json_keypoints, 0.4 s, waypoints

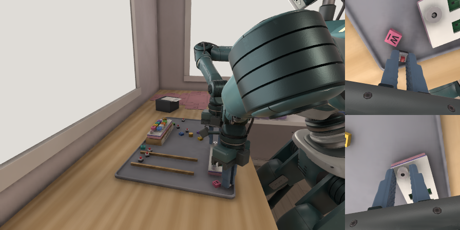R 289 -63 42, -1 0 -100, -97 25 1, 22. L 271 155 26, 0 0 -100, -69 -72 0, 13. Base. Camera 376 629 390, 11 -94 -33, -99 -12 0
{"right": {"points": [289.8, -63.7, 161.9, 309.2, -68.6, 41.8, 268.7, -58.3, 42.1]}, "left": {"points": [271.8, 155.1, 146.2, 260.1, 143.5, 26.2, 282.5, 167.1, 26.2]}, "base": [0.0, 0.0, 0.000]}

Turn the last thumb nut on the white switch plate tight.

{"right": {"points": [290.0, -63.7, 162.0, 309.0, -70.1, 41.9, 269.2, -57.1, 42.2]}, "left": {"points": [272.6, 154.7, 145.6, 264.3, 148.1, 25.7, 278.3, 162.4, 25.6]}, "base": [-0.6, 0.0, 0.000]}
